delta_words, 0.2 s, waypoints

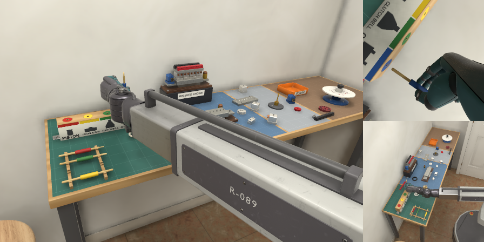R -185 331 814, 30 11 95, -95 3 30, 8, tips 15 36 122, 23 60 122, 6 59 123, -8 28 64, -17 31 56. Base. Camera 475, 2 48 88, 100 -4 0

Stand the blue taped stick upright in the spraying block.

R left 1 down 7 near 2 tipright 1 close 8t500507498i500497499m500495498r500500498l500500501 B500500500
